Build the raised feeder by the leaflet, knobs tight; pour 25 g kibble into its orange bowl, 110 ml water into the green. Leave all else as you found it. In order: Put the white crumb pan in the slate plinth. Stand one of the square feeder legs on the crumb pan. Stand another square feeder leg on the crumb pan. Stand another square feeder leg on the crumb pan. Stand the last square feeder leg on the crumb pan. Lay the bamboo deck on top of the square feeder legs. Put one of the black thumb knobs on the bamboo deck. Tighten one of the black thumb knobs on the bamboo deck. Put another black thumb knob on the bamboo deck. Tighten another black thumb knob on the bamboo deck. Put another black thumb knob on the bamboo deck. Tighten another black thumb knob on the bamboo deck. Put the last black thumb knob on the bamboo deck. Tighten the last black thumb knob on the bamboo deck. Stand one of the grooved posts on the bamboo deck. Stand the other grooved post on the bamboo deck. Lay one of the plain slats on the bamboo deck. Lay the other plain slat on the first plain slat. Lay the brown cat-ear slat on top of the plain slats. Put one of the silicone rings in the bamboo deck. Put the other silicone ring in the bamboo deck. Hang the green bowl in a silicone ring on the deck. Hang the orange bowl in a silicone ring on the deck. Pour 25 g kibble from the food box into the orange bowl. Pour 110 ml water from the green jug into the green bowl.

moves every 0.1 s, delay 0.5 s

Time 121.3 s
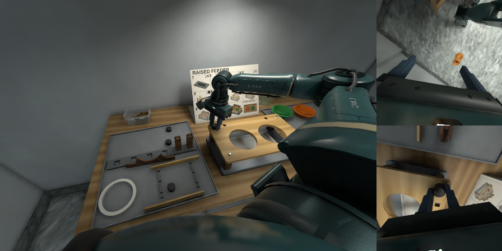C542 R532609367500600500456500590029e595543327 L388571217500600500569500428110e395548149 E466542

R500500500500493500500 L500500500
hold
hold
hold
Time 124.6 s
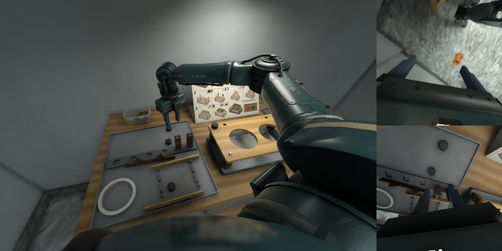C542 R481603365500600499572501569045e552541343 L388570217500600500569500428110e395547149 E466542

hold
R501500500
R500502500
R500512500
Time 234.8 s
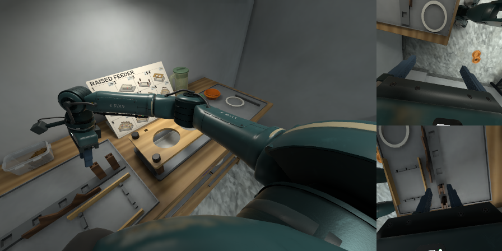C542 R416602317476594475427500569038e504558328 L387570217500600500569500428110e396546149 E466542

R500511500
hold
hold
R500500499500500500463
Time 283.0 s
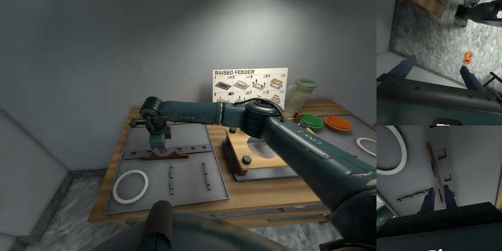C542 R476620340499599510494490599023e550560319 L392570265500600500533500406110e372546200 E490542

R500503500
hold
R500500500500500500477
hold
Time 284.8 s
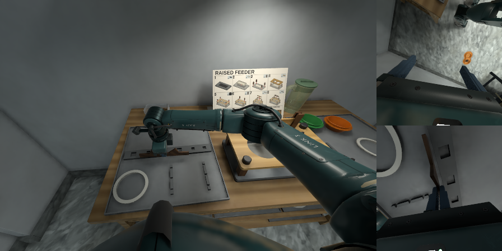C542 R478620341499599510493490599005e552560319 L392570265500600500533500406110e372546199 E490542

R527456520498495499500
R526458519497495499500
R527457520498495499500
R526458519498495500500
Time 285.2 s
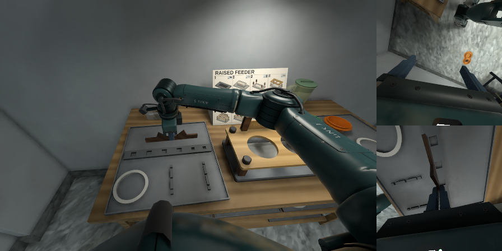C542 R488601349499600508486492599005e560550321 L392570265500600500533500406110e372546199 E490542

R521466515498496500500
R515476511499497499500
R508487506
R503495502500500500500
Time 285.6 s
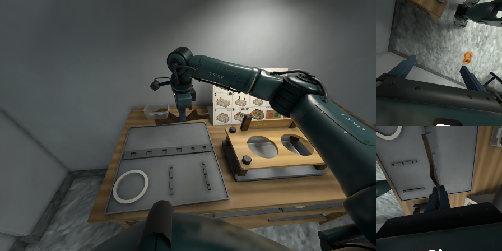C542 R500582357499600504478496597005e566541321 L392570265500600500533500406110e372546199 E490542

hold
hold
hold
hold
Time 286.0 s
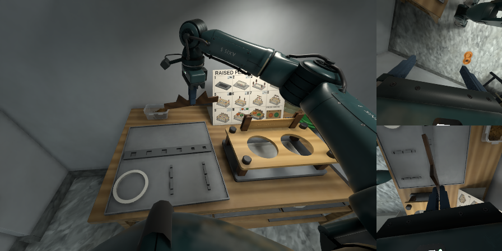C542 R507571362499600503473497596005e568535321 L392570265500600500533500406110e372546199 E490542

R500501500
hold
R500501500
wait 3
B500498498
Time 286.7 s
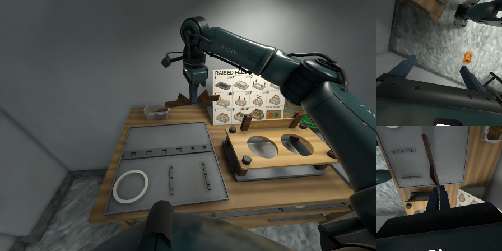C542 R507571362499600503474497596005e568535321 L392570265500600500533500406110e372546199 E490542

B500494494
B501488487
B501481481
B501475475
B501471471
B502467468
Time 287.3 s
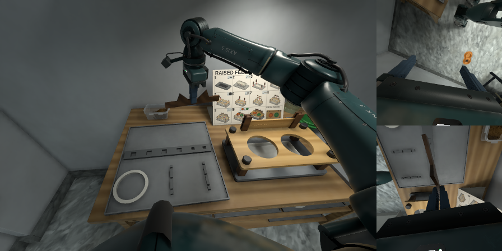C542 R507572362499600503474497596005e569535321 L392570265500600500533500406110e373546200 E490542

B502465466
B501465465
B501466465
B501468467
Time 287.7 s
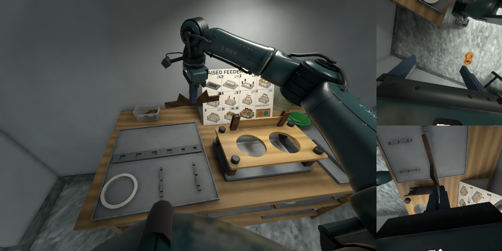C542 R507572362499600503474497596005e571535320 L392570265500600500533500406110e374546201 E490542

B501471471
B501475475
B501481481
B501487487
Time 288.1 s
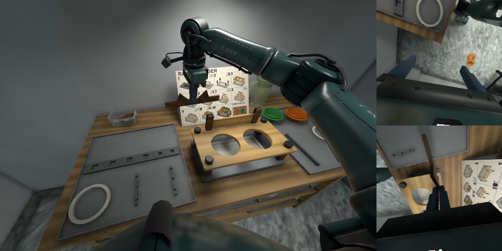C542 R507572362499600502474497596005e571535320 L392570265500600500533500406110e373546201 E490542

B500494494
hold
hold
hold
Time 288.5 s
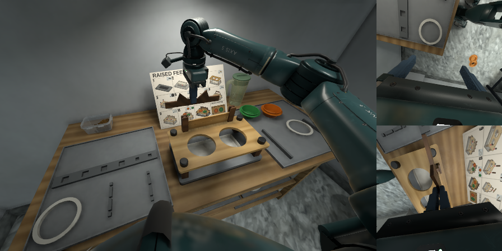C542 R507572362499600503474497596005e569535320 L392570265500600500533500406110e372546200 E490542

hold
hold
hold
R505506504500499500500
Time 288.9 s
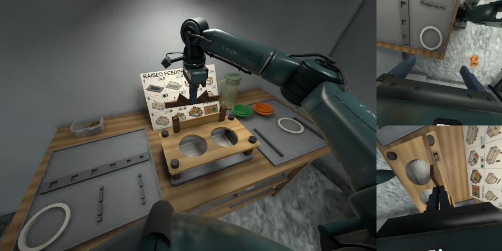C542 R507572362499600503474497596005e568535321 L392570265500600500533500406110e372546199 E490542

R512513509499497500500
R517519514498496499500
R518521515498496499500
R515517512499496499500
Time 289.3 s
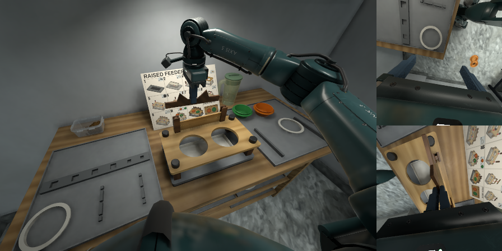C542 R507572362499600503474497596005e568535321 L392570265500600500533500406110e372546199 E490542

R511513509
R506506505500499500500
hold
R500500500
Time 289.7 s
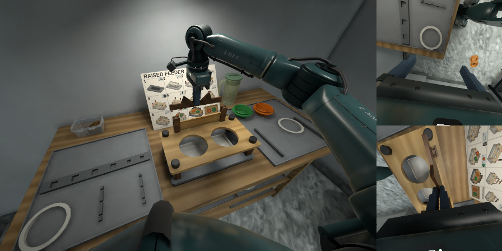C542 R512577366500600501469499595005e570538321 L392570265500600500533500406110e372546199 E490542

hold
hold
hold
hold
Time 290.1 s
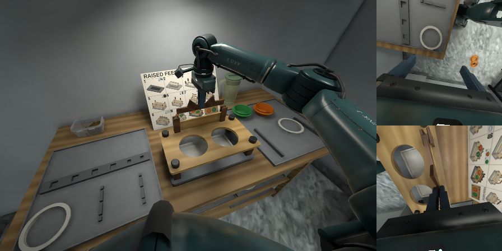C542 R516582369500600500467500594005e571540320 L392570265500600500533500406110e372546199 E490542

R499499499
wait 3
R500501500
R500503501
R501505501
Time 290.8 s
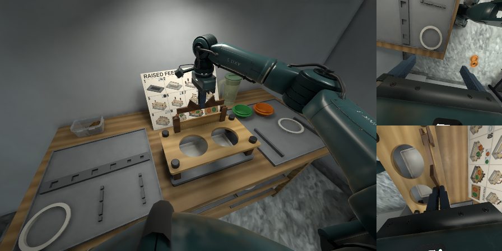C542 R516582369500600500467500594005e571540320 L392570265500600500533500406110e372546199 E490542

R501506500
R501506500
R501506500
R500506500500499500500
R500506500
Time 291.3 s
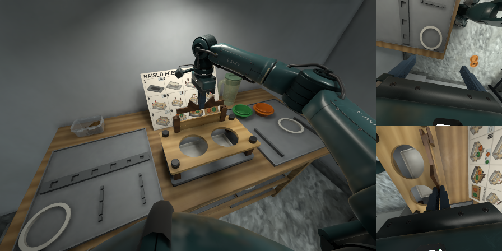C542 R516583369500600500467500594005e571540320 L392570265500600500533500406110e372546199 E490542

R500505500
R500505500
R500506500
R500506500
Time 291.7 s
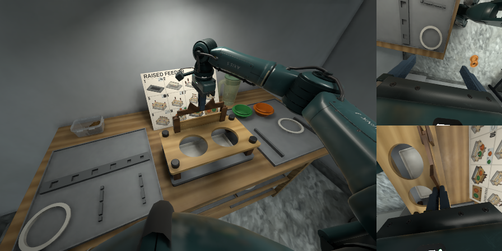C542 R516586369500600500466500594005e572542320 L392570265500600500533500406110e372546199 E490542

R500506500
R500505500
R500505500
R500506500
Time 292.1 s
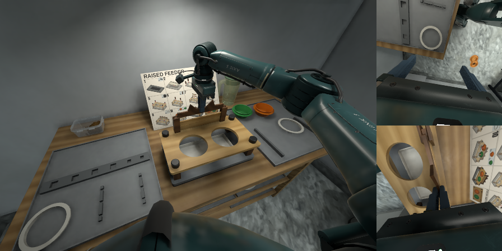C542 R516588369500600500466500594005e572543320 L392570265500600500533500406110e372546199 E490542

R500506500
R500505500
R500505500
R500506500
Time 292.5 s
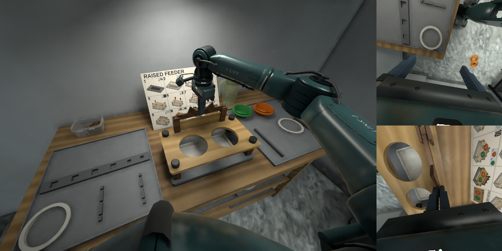C542 R516590369500600500466500594005e572544320 L392570265500600500533500406110e372546199 E490542

R500504500
R500500500
R500500500500500500500
hold
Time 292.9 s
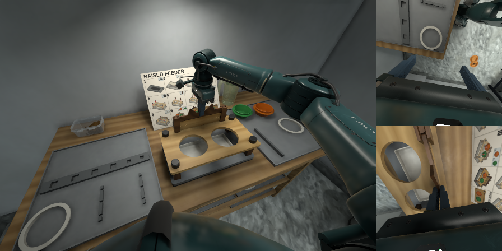C542 R516593369500600500466500594005e572545320 L392570265500600500533500406110e372546199 E490542

hold
hold
hold
R500500500500500500515 L502500502
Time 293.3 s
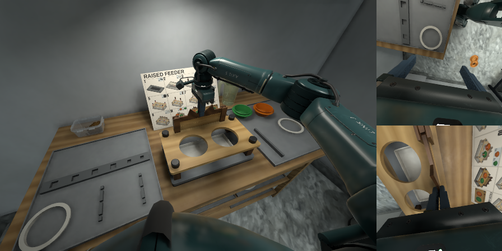C542 R516593369500600500466500594005e573545320 L392570265500600500533500406110e372546199 E490542

R500499500 L503500503
R499490499500501500500
R497479496500502500540
R491472489500506500540
R485469481500510500539
R482469477500512500500
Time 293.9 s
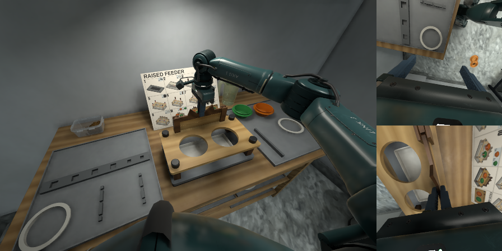C542 R516593369500600500466500594017e573545320 L393570265500600500533500406110e372546200 E490542

R482471478500512500500
R486477483500510500500e494483500
R490484488500507500500e498483499 Le499498498
R495492494500504500500e499489499
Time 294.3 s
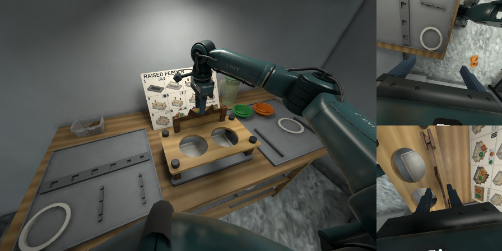C542 R512582365500600500474500597047e572540320 L393570265500600500533500406110e372546200 E490542

hold
R500500500
hold
hold
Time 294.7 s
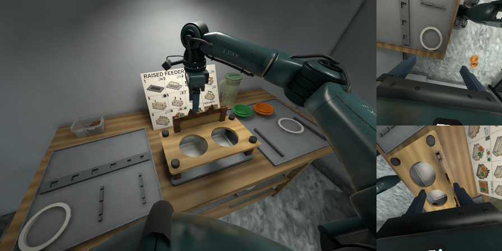C542 R506572357500600501488499599068e570534320 L393570265500600500533500406110e372546200 E490542

B499504505
B498511514
R499500499 B496520525
R498500499500500500500 B494526532
B492530538
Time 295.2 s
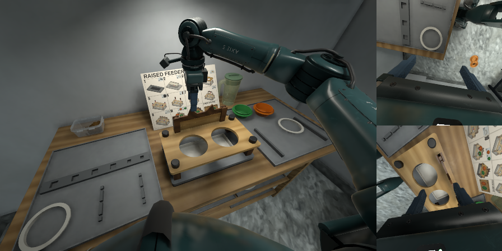C542 R506571357500600500490500599068e570533320 L393570265500600500533500406110e372545200 E490542

B492532540
B493531539
B493528535
B494524531
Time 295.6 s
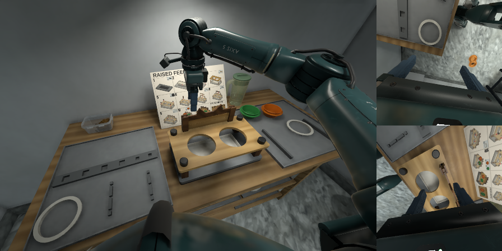C542 R506571357500600500490500599068e570533320 L393570265500600500533500406110e372545200 E490542

B496517522
B498509512
B500505506
B502507509
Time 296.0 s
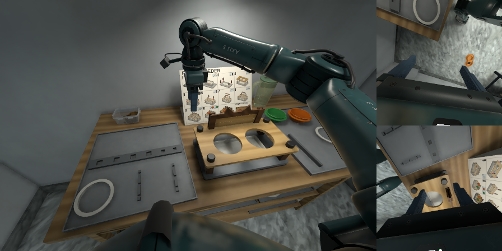C542 R506571357500600500490500599068e570533320 L393570265500600500533500406110e372545200 E490542

B504514519
B506523529
B507529536
B507532539
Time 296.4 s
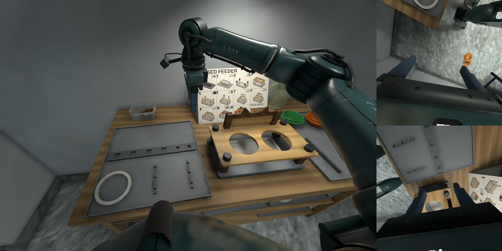C542 R506571357500600500490500599068e570533320 L393570265500600500533500406110e372545200 E490542

B507533541
B507531538
B506527533
B505520526
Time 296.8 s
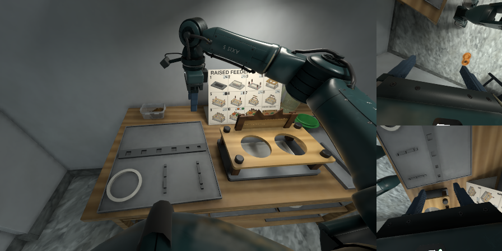C542 R506571357500600500490500599068e570533320 L393570265500600500533500406110e372545200 E490542

B503512517
B501505507
hold
hold
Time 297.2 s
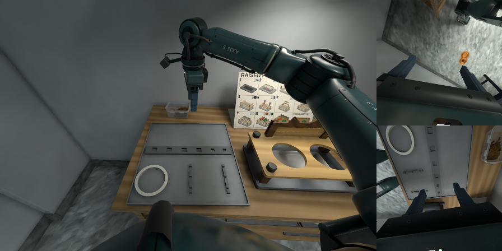C542 R506571357500600500490500599068e571533320 L393570265500600500533500406110e372545200 E490542

hold
hold
R494509492500503500500
R488520483500506500500
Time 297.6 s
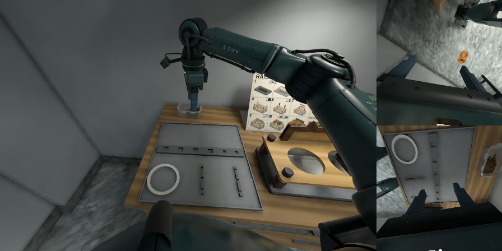C542 R506571357500600500490500599068e570533320 L393570265500600500533500406110e372545200 E490542

R482528475500508500500
R479532471500509500500
R477534469500510500500
R477535469500510500500
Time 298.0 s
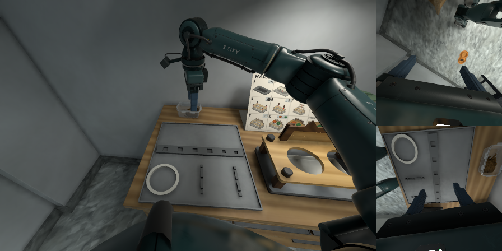C542 R505573355500600500491500600068e570534320 L393570265500600500533500406110e372545200 E490542

R478534469500510500500
R478534469500510500500
R478535469500510501500
R478535469500510501500
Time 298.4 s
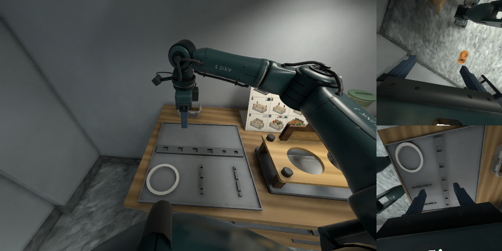C542 R497586344500600501505499600068e568540321 L393570265500600500533500406110e372545200 E490542

R478534470500510500500
R479533471499510500500
R483526476499508500500
R488519483500506500500
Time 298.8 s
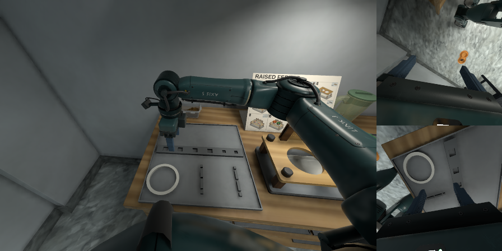C542 R487601331500600501519499598068e562548321 L393570265500600500533500406110e372545200 E490542

R493510491
hold
hold
hold
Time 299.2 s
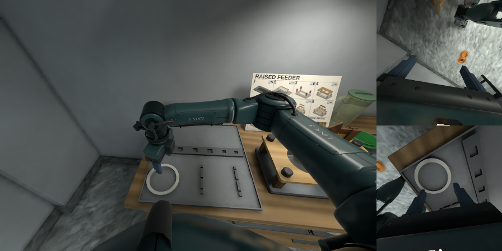C542 R479614319500600500533500594068e554556320 L393570265500600500533500406110e372545200 E490542

hold
hold
R501499501
hold
hold
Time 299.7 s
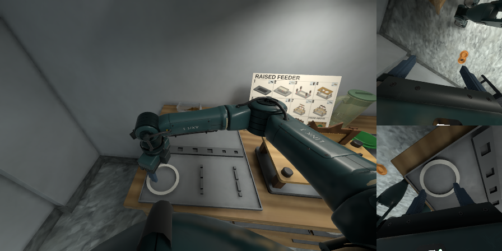C542 R477617316500600500535500594068e552557320 L393570265500600500533500406110e372545200 E490542

hold
R501512500
R501524500
R500530500
R500528499
R500524500500500501500
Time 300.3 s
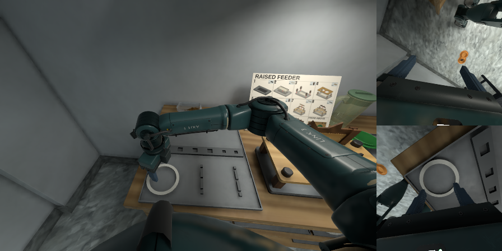C542 R477616317500600500535500594068e552557320 L393570265500600500533500406110e372545200 E490542

R500521500500500501530
R500513500
hold
hold
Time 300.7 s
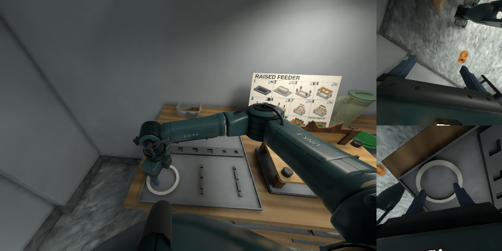C542 R477628317500600500535500594068e551562319 L393570265500600500533500406110e372545200 E490542

hold
hold
hold
hold
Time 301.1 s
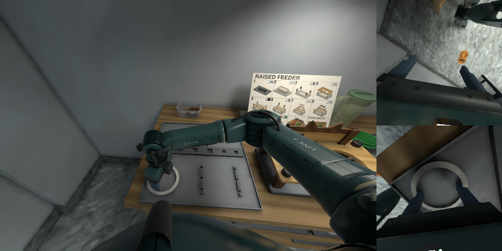C542 R477633317500600500536500593084e551565318 L393570265500600500533500406110e372545200 E490542

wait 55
R500484500 L499500498
R500468501 L499500497
R499455504
R498450507500499500500
R497448513500498499500
R496447517500497499500
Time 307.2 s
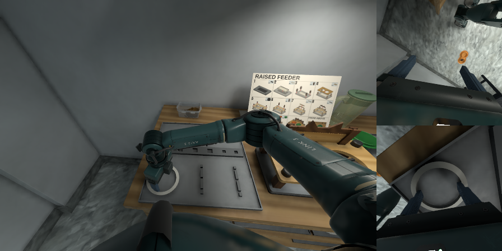C542 R477633317500600500535500593085e552564318 L393570265500600500533500406110e372545200 E490542

R496449518500497500500
R496451517500497500500
R497460514
R497470511500498500500
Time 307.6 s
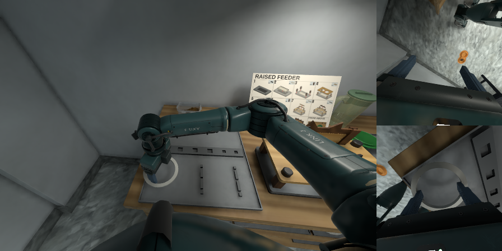C542 R477613319499600500534500594085e552554320 L393570264500600500533500406110e372546199 E490542

R498485506
hold
hold
R501500500
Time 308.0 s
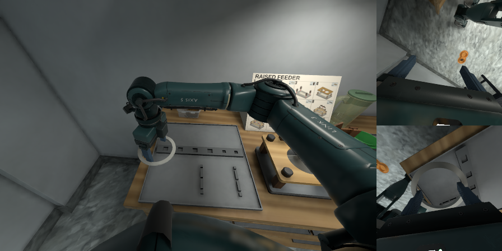C542 R475592326500600500530500595085e550543321 L393570265500600500533500406110e372546199 E490542

hold
R500500500
hold
hold
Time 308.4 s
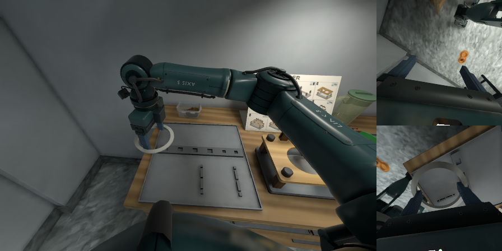C542 R474586328500600500529500596085e549541321 L393570265500600500533500406110e372546199 E490542

hold
B500499500
B499497500
B499496499
B499495499
B499493499
B498492500
B498491499
